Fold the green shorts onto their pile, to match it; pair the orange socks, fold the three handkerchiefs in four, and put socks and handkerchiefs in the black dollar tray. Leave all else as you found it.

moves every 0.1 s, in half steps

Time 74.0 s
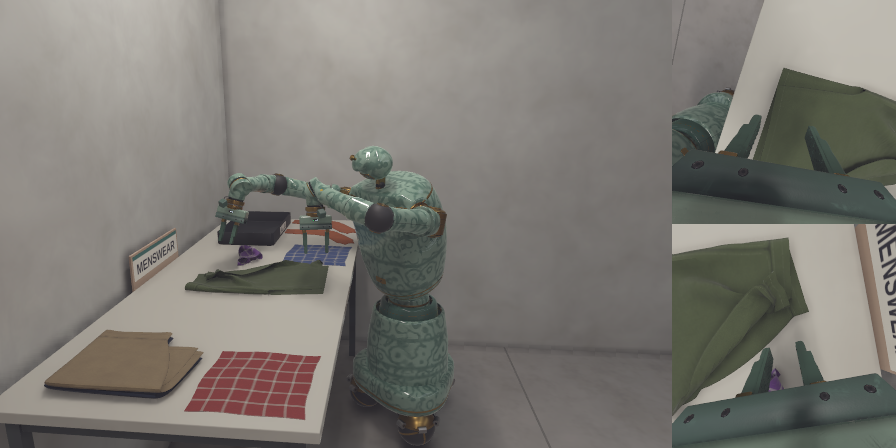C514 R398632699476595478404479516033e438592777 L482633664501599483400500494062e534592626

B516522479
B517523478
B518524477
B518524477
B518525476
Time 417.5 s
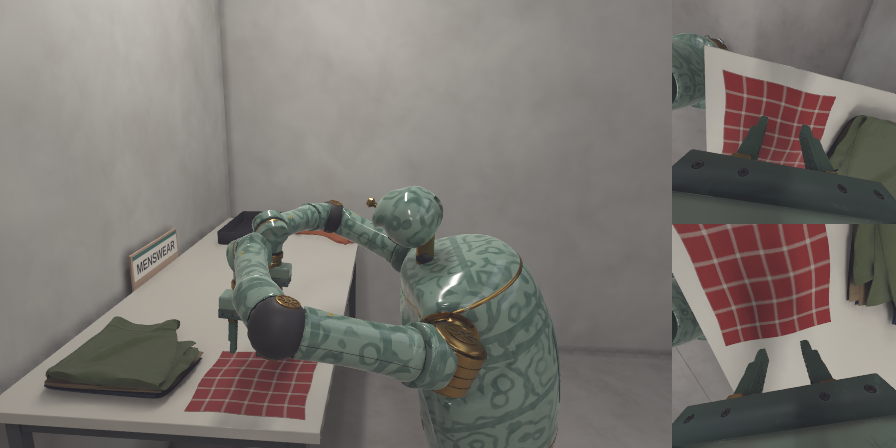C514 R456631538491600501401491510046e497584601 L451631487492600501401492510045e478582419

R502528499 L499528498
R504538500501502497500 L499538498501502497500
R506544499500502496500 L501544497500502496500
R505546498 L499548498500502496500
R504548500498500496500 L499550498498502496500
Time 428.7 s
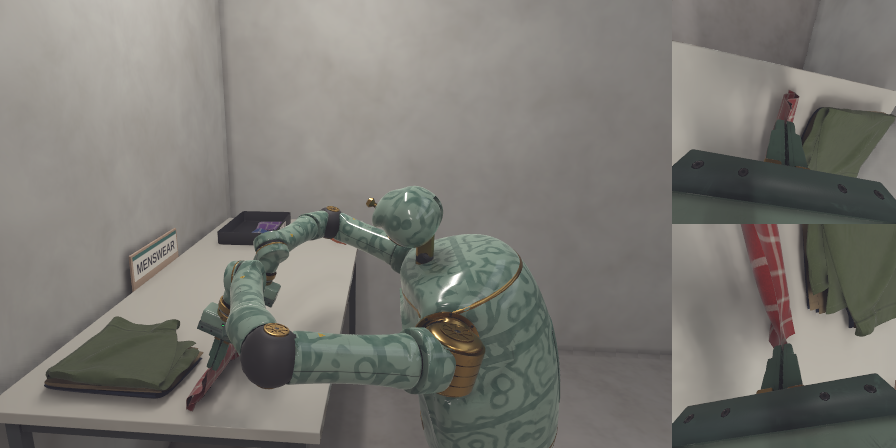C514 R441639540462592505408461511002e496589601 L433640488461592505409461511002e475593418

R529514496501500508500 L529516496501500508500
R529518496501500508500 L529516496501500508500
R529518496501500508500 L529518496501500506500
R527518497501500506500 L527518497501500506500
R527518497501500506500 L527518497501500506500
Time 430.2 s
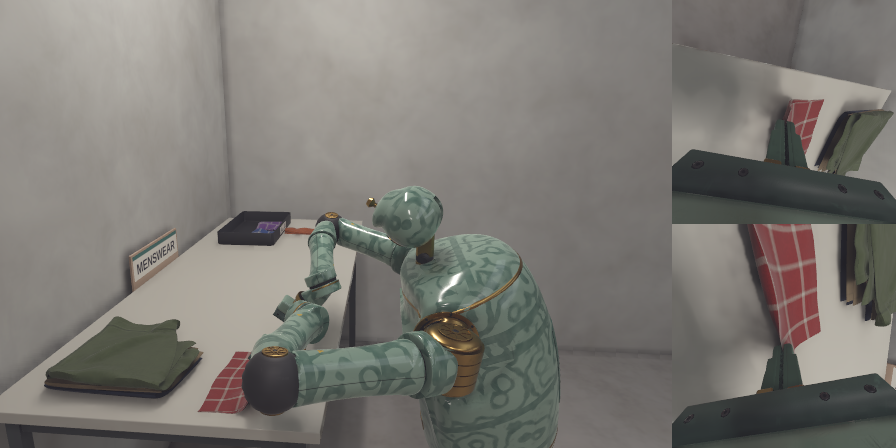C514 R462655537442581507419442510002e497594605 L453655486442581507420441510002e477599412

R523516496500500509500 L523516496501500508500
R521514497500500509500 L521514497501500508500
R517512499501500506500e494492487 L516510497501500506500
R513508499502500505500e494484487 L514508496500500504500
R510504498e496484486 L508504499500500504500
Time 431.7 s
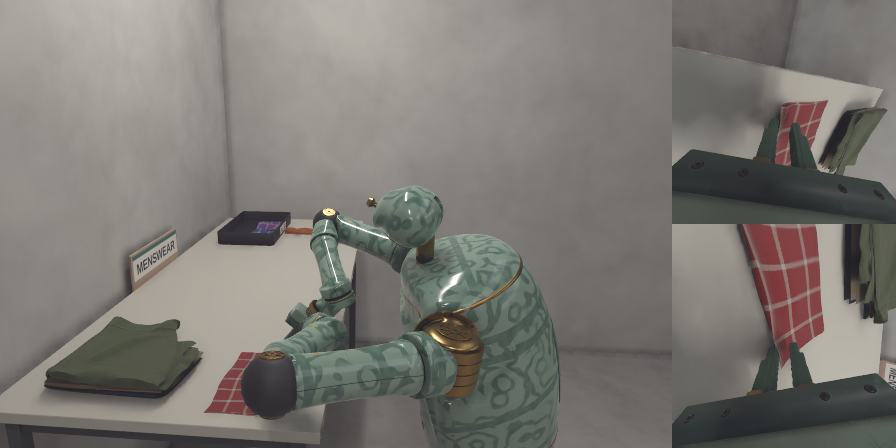C514 R466658537436577508424436509017e495590600 L458658485436576508424435509017e476602413

L501496502
hold
hold
hold
R506498499 L505500498501500497500
R511500500498500496500 L510500498500500496500
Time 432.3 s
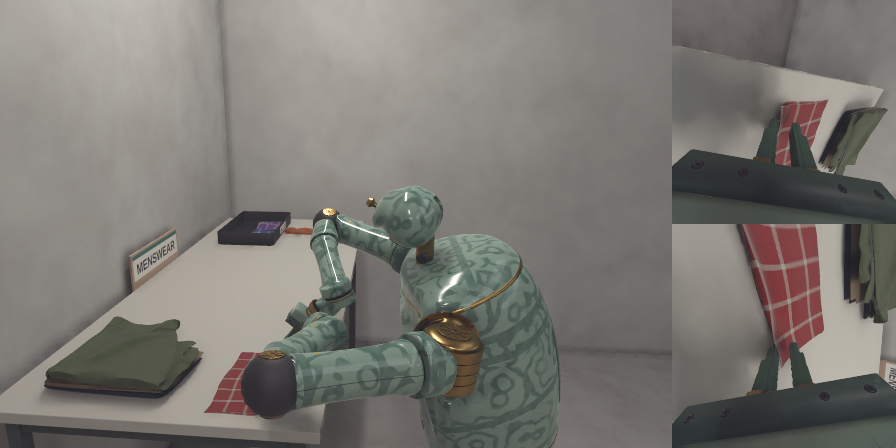C514 R467658537436577507424436510017e495590600 L458658485437577508423436509017e476601413

R518498496499500492500 L516498497499500492500
R523498496499500487500 L523496496499500487500
R526496495499500483500 L526496495499500483500
R526496495498500481504 L526496495497500479504
R521492497498500481500 L521492497495500480500
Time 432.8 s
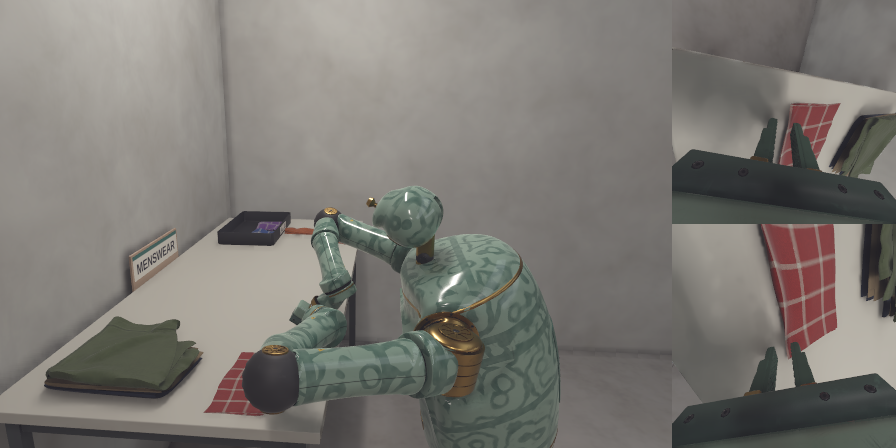C514 R472657536447585506416447510021e496590602 L464658484448585507415448510021e477599412

R515488500498500481503 L515486500496500482503
R513478499498500481500 L513478499498500481500
R510470498497500479503 L510472498497500479503
R508464499497502479500 L508464499497500479500
R506462499498502481503 L509462500497500479503
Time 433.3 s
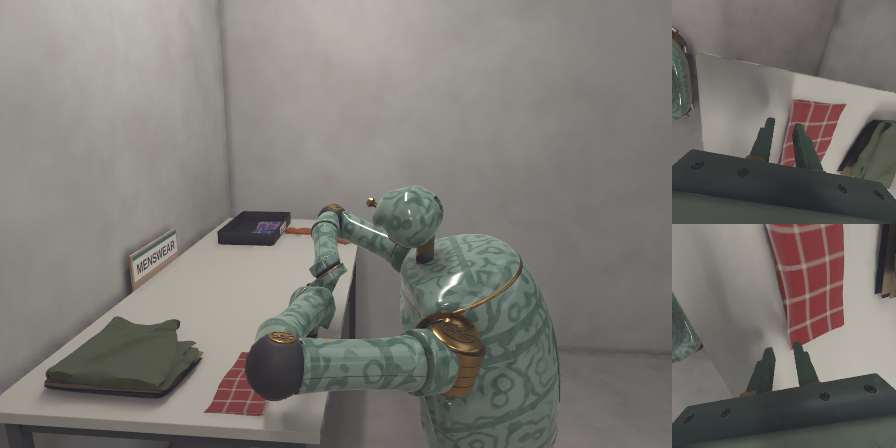C514 R475650536464593505408464512029e498588605 L466651484465593505407464512029e478593410

R504464500497500484500 L506464499498500481500
R502466499497500484500 L500466500498500486500
R494468501498500486500 L494466501498500486500
R489468500499500487503 L490470502498500486503
R487472501499500487500 L487472501497500488500
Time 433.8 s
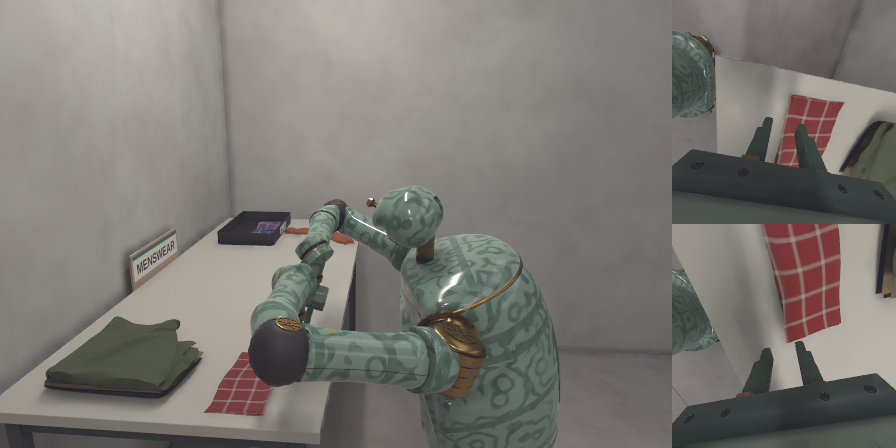C514 R474642536477597503403477512032e500585606 L465642484478598503403478512032e480587411

R486476504500500489500 L486476502499500492500
R488484503499500494500 L490482502499500494500
R494490501498500496500 L494490501500500496500
hold
L500498500
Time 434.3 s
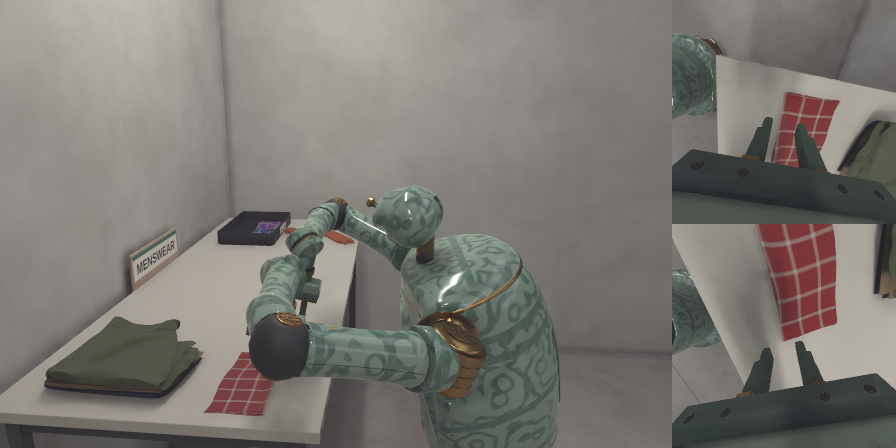C514 R472639536482598502402482512032e500583605 L463639485483598503402483513032e480586411

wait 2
R500498500500502500500 L501498497
R499498498500504500500
R498498496500506500500 L501496493
R498500495500508500503 L502496490
R497500493498512501500 L502494486
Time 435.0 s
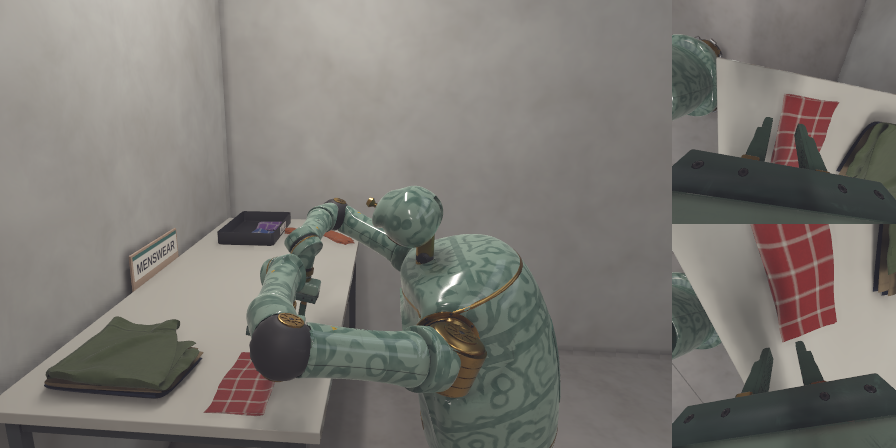C514 R471639535482598503403482517035e500583604 L463639483483598503402483513032e480585410

R494500492497516499500 L503492483
R491500491496522500500 L504490479499500498500
R490500487496524500504 L505490476
R489500485496526500500 L506490473
R489500485496528500500 L504488470
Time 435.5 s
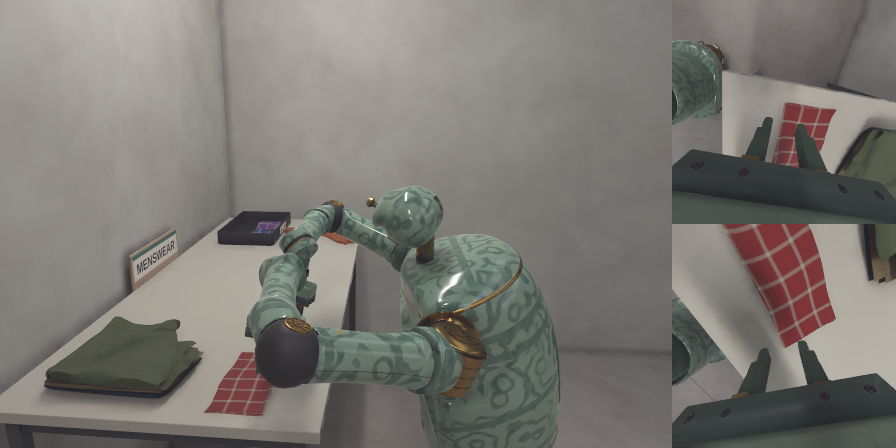C514 R469639532483599503408484536039e497584601 L464637478484599502402483513032e483585405

R489500485496532500500 L503486468
R488502483496532500505 L506486469
R486502484496532500500 L506488469
R486500484496530500500 L505488467499502498500
R488500483496530502500 L503488468
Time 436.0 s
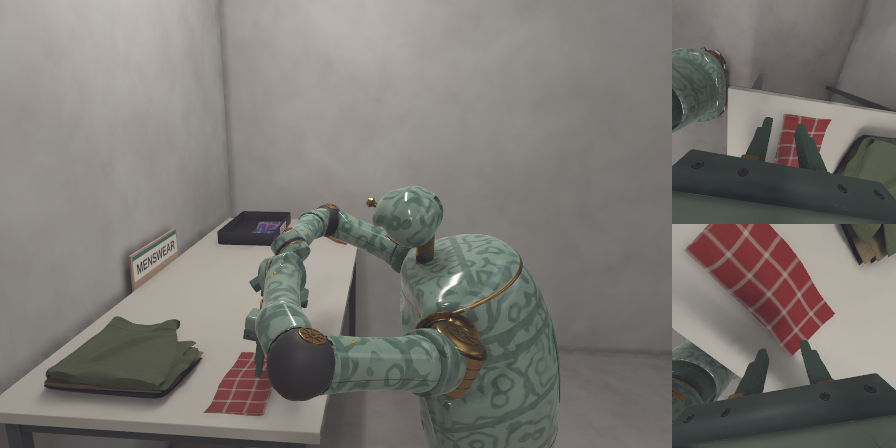C514 R465640528485599503422486561044e494586597 L465634469484599502402484513032e488585397

R488500483496532502504 L504486470
R488500483496532500500 L506486469
R486500484496530500500 L505486467
R488502483496530500500 L506488469
R486502484494532501505 L504488470499500498500
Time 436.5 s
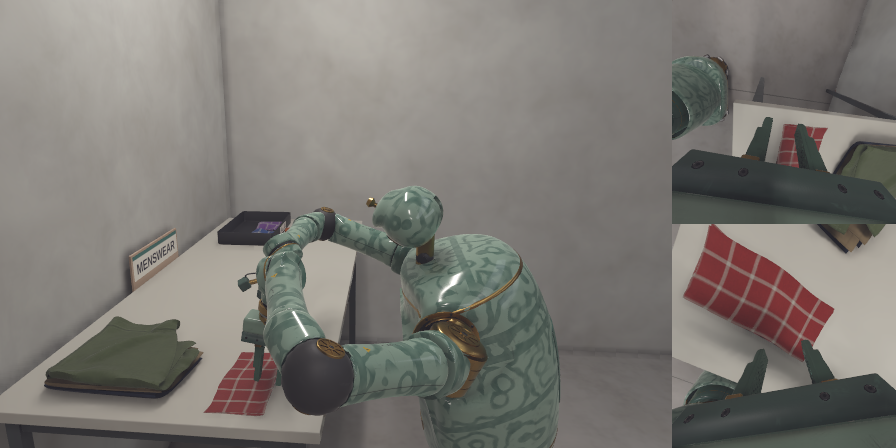C514 R462640524486599504443489581048e491588591 L466630460484599502402484514032e494585391

R486500484494532501500 L503486468
R486500484496530500500 L505486467
R488500483496530500500 L506488469
R488500483496532500504 L506488469
R488500483496532500500 L504486470499502498500
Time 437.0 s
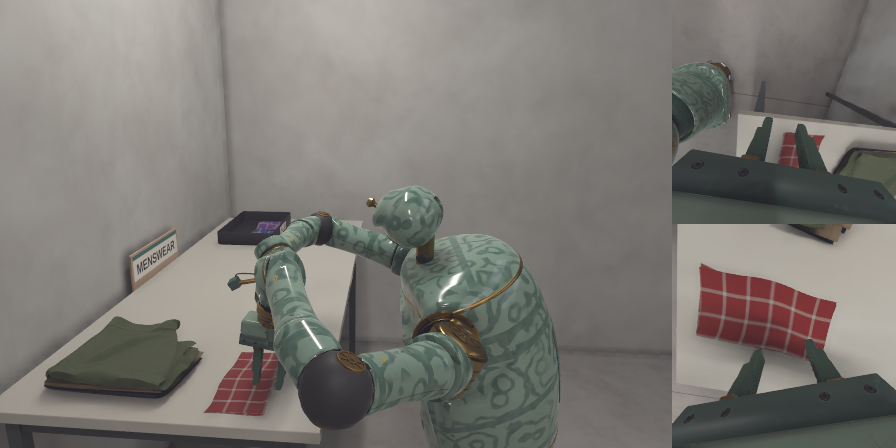C514 R458640520487599503469493595057e489590587 L467627452485599502402485514032e500586385

R488500483496530500500 L503486468
R486502484496530502500 L503488468
R487502486496530502504 L506488469
R489500485496528500500 L505488472
R492500486496524500500 L505490476
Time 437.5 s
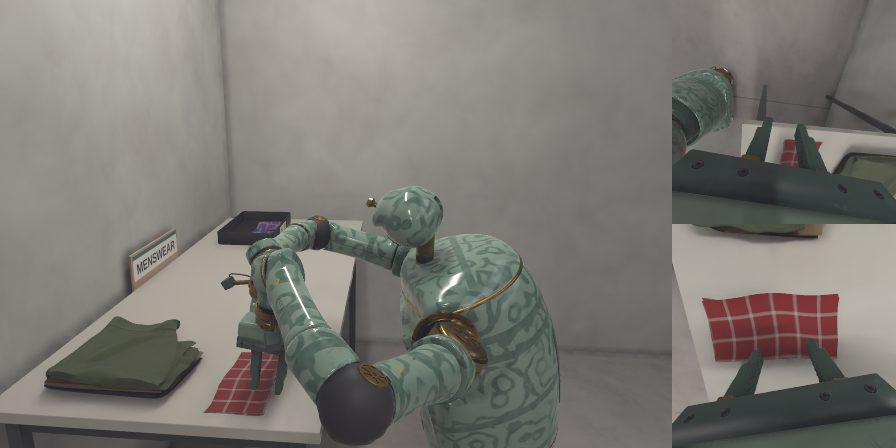C514 R454641515488599503496497600061e487591582 L468624444486599502402486515032e506588380

R492500488496520502500 L504490479
R492500493496518502500 L503492481
R495498494497516499500 L502494486
R495500494497512499503 L502494490
R498500495498506501500 L503496492
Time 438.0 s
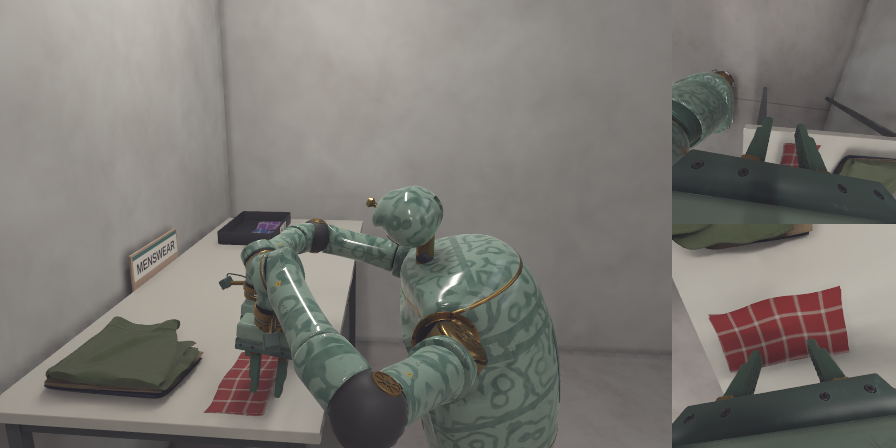C514 R452641513488599502512499599064e486593579 L468622439486599502402486515032e509589377

R499500498500504500500 L502498495
R500498500500502500500
hold
hold
hold
hold
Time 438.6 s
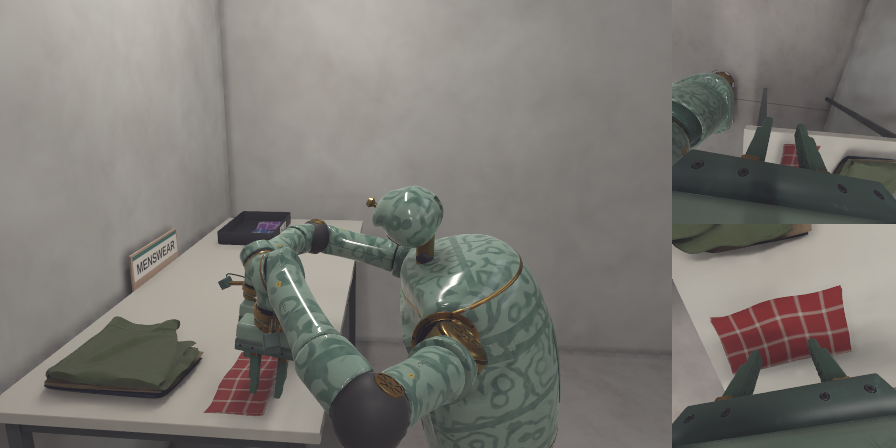C514 R452641513488599502514500599064e486593579 L468622438486599502402486515032e509589377

R502506499
R502514499
R499528498
R497540499500498500500
R498548496
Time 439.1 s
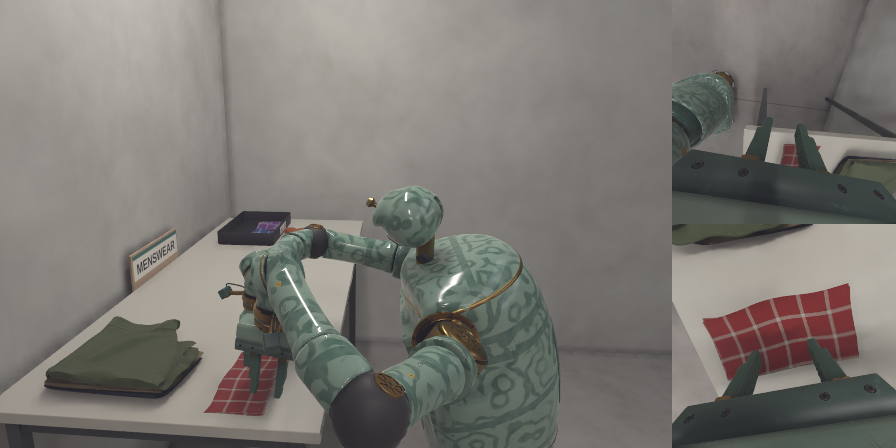C514 R451648512488599502513500599064e485596579 L468622438486599502402486515032e509589377

R498548496
R498548496499498498500
R497544497
R497532499
R500520500
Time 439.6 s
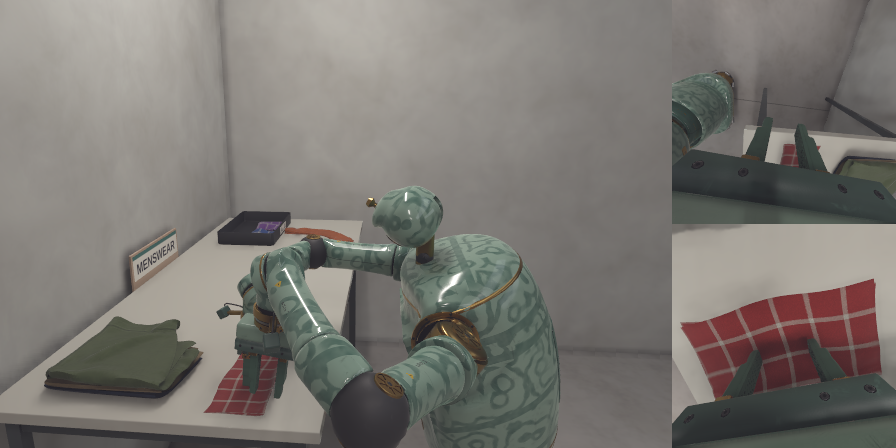C514 R450659512489599501512500599064e484604578 L468622438486599502402486515032e509589377

hold
R502502499
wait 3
R500502500
R500504500
R501506502
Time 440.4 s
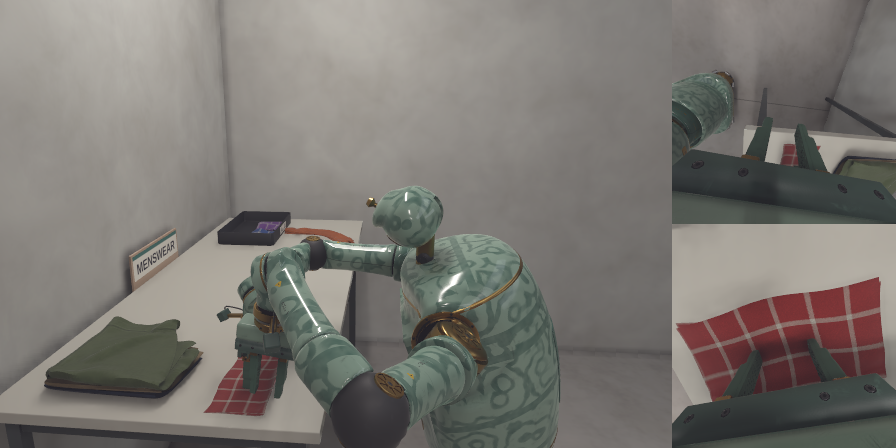C514 R450661511489599501512500599064e484605578 L468622438486599502402486515032e509589377

R501506502
R500508500500500500497
hold
hold
L500498500
hold
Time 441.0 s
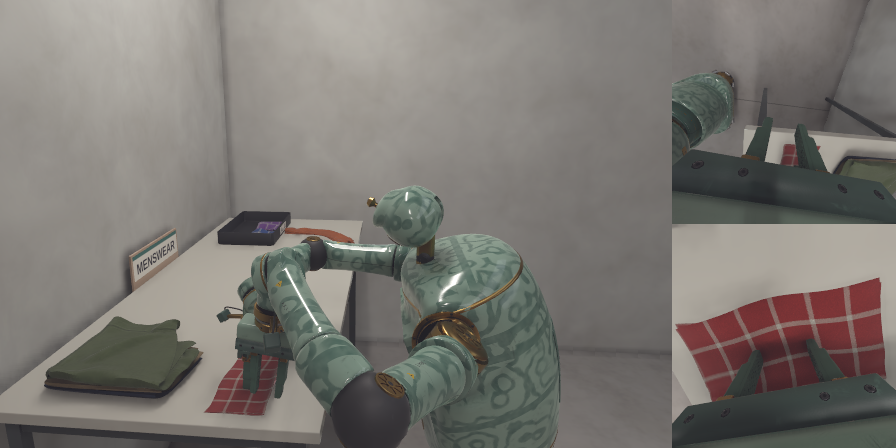C514 R450661511489599501512500599062e484605578 L468622438486599502402486515032e509589377

hold
R501506502
R501506502500500500503
hold
hold
R500506500500500500497
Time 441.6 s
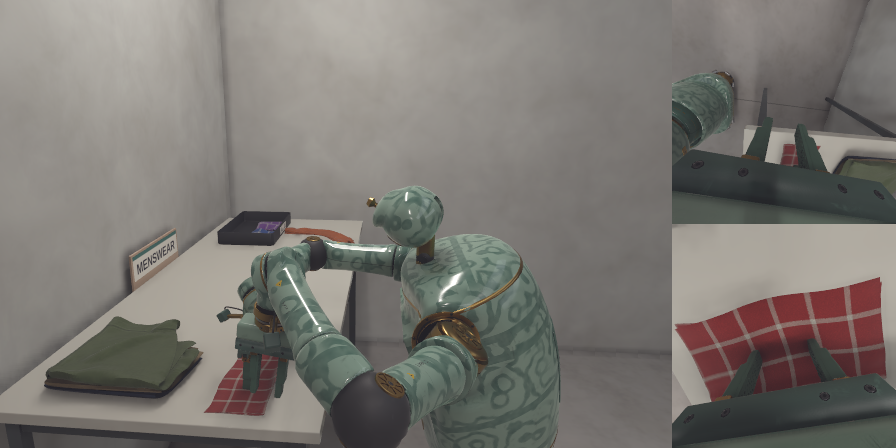C514 R450661511489599501512500599064e484605578 L468622438486599502402486515032e509589377

hold
hold
R501506502500500500496
hold
R500508500500500500494
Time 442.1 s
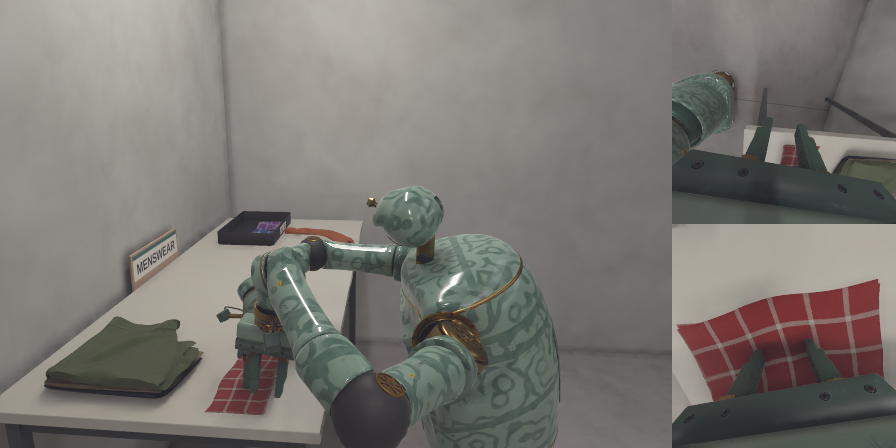C514 R450661512489599501512500599058e484605578 L468622438486599502402486515032e509589377

hold
R502506499500500500495
hold
R501508502500500500494
hold
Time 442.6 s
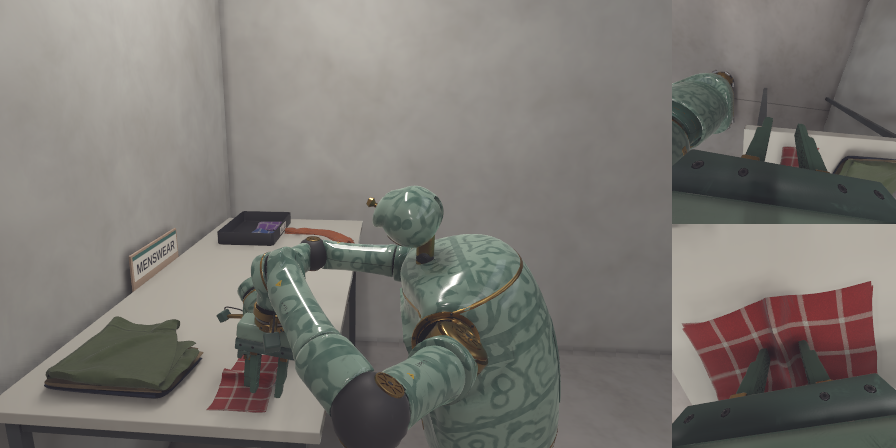C514 R450661511489599501512500599041e484605578 L468622438486599502402486515032e509589377

R501506502500500500494
hold
R500508500500500500495
hold
R500506500500500500494
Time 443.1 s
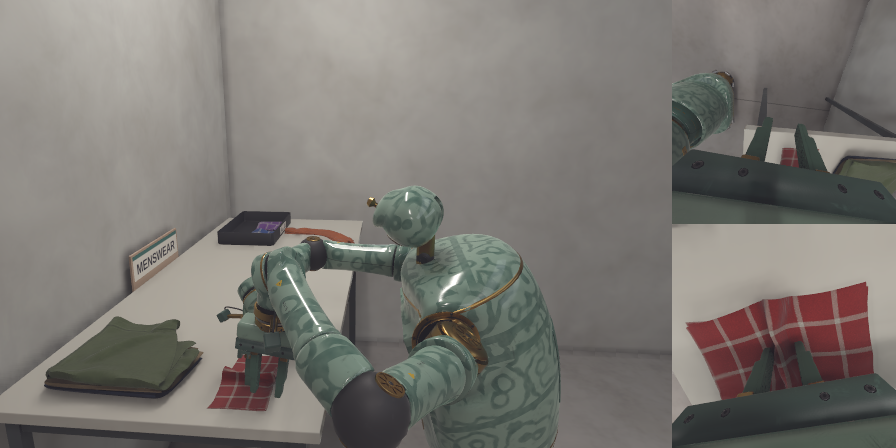C514 R450661511489599501512500599031e484605578 L468622438486599502402486515032e509589377

hold
R501508502500500500494
hold
R503506501500500500495
hold
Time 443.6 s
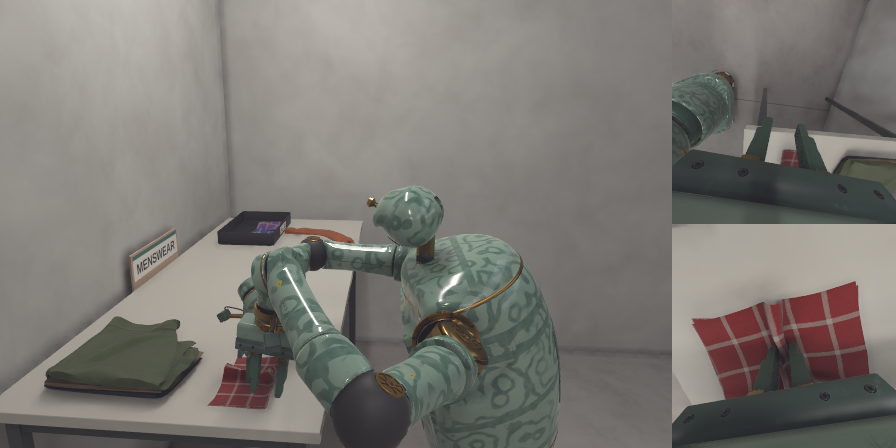C514 R450661512489599501512500599015e484605578 L468622438486599502402486515032e509589377

R500508500500500500495
hold
R500506500500500500496
hold
hold
R500508500
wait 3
R501506502
hold
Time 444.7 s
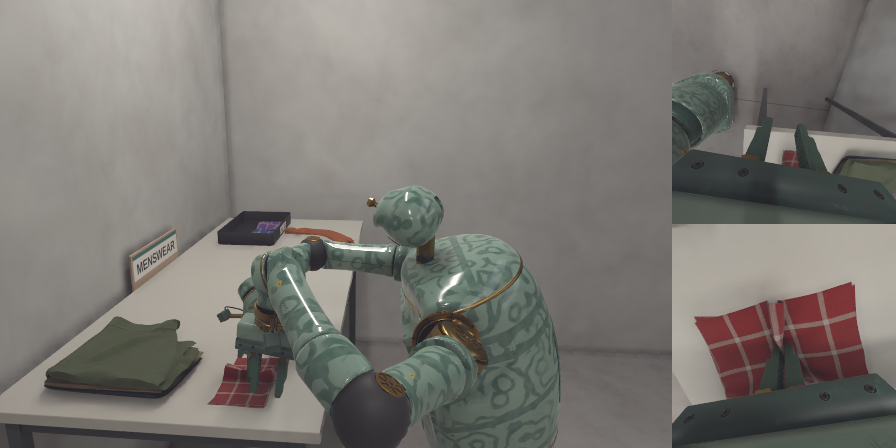C514 R450661512489599501512500599004e484605578 L468622438486599502402486515032e509589377

hold
R500508500500500500495
hold
hold
R502506499
hold
R500508500
hold
hold
R500506500
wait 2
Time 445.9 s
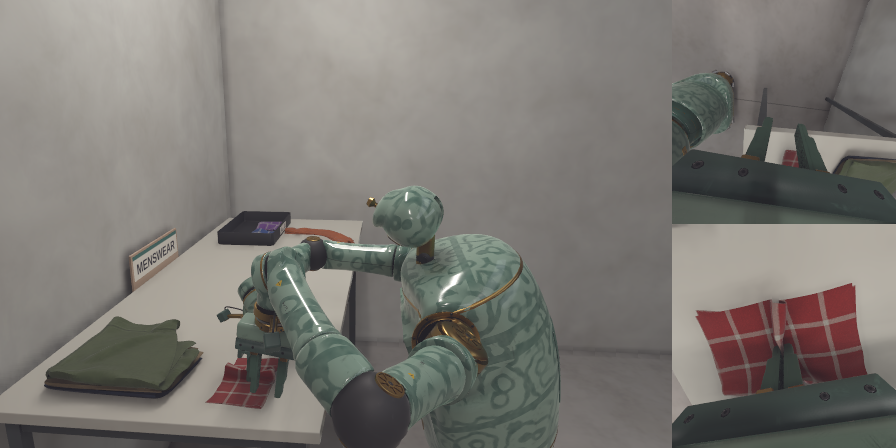C514 R450661512489599501512500599003e484605578 L468622438486599502402486515032e509589377

R500500500
R500498500
R502492499
R503482501
R501472502
R500464500499500498500
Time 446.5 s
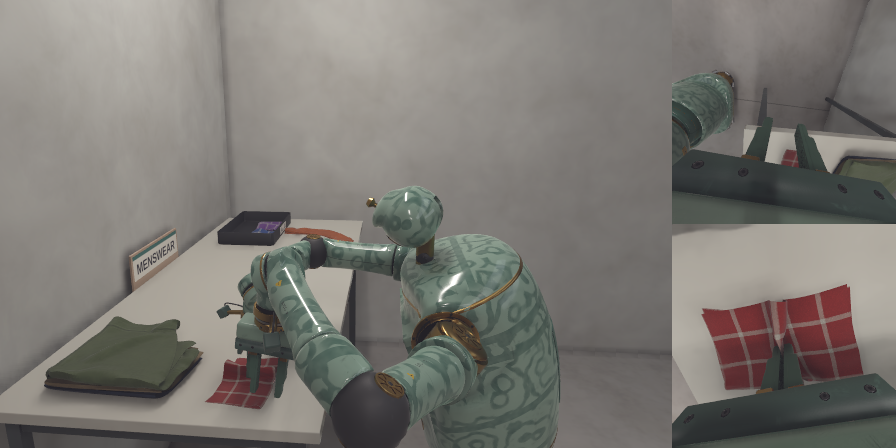C514 R450658512489599501512500599003e484603578 L468622438486599502402486515032e509589377

R502458499
R500450500
R500442500
R499436503
R499430507500502500500
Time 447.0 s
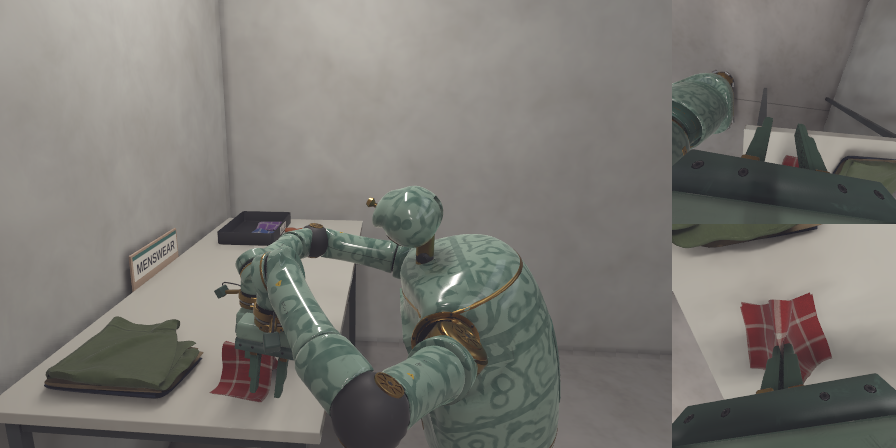C514 R450644512490599501512500599003e485594578 L468622438486599502402486515032e509589377

R499426512501502502500
R498428516501502502500
R496434521
R496442526501502502500
R493450529
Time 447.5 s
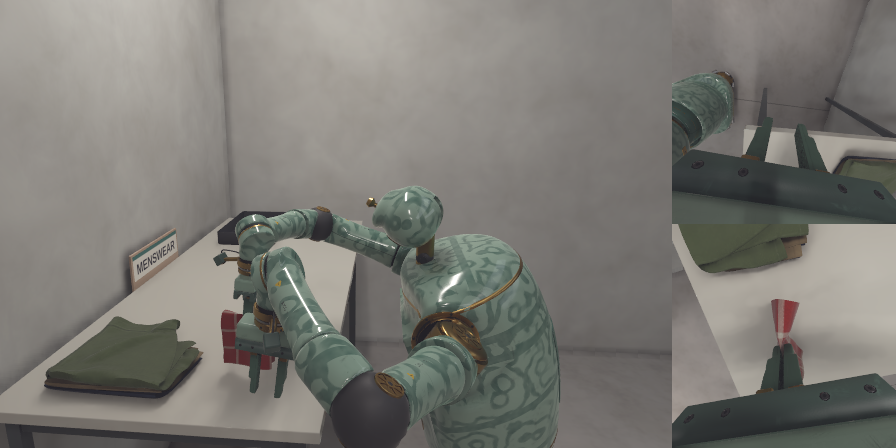C514 R449626516488599501514500599003e489583580 L468622438486599502402486515032e509589377

R489456538502502504500
R485458549
R482460558502504504500
R481464564
R479470569502502504500
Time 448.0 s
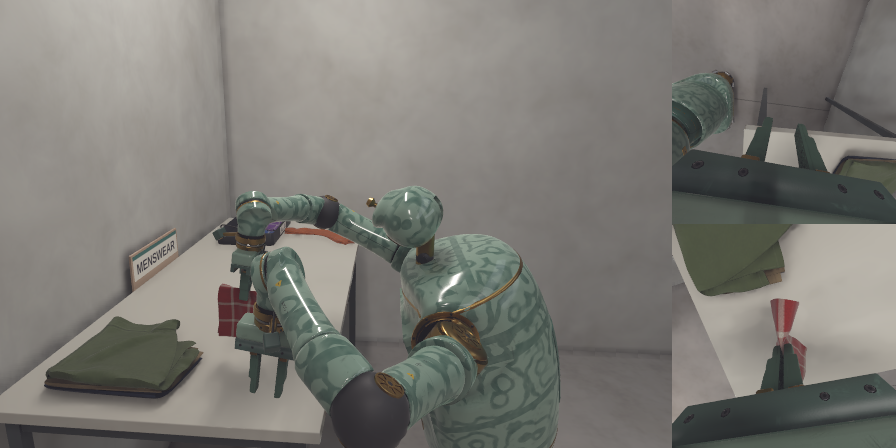C514 R445616529486599503516500599003e493577587 L468622438486599502402486515032e509589377

R477478570500502504500
R477484570500502504500
R480492566502502504500
R481496564
R482498563501502502500
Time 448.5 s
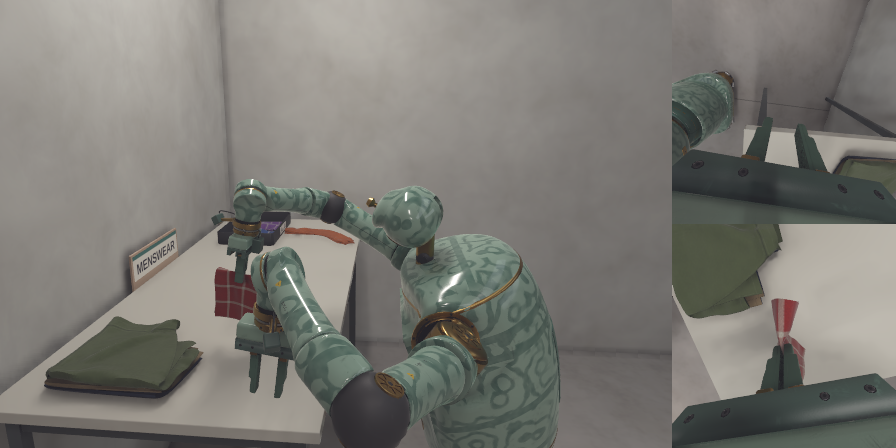C514 R439612547483599503517500598003e498576596 L468622438486599502402486515032e509589377

R482498563501504502500
R483500565
R482498563501502502500
R481498566502502504500
R481498566
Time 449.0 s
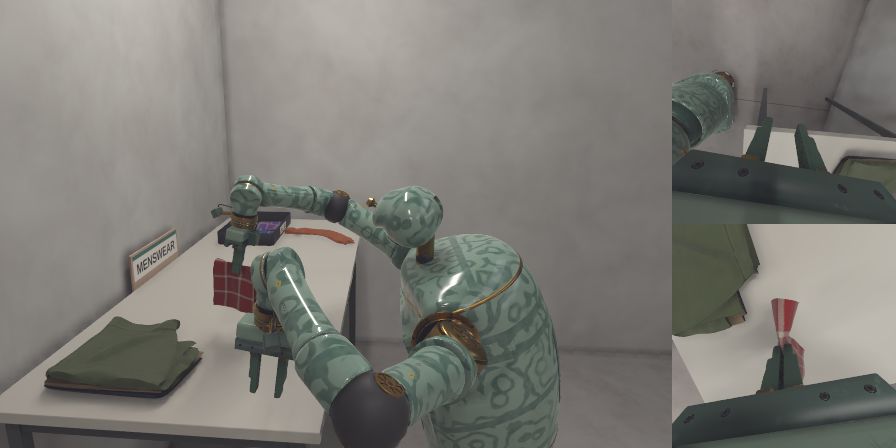C514 R434612564482598504520500598003e502577603 L468622438486599502402486515032e509589377

R483500565501502502500
R483500565501502502500
R481498566502502504500
R482498567
R482498567503502501500
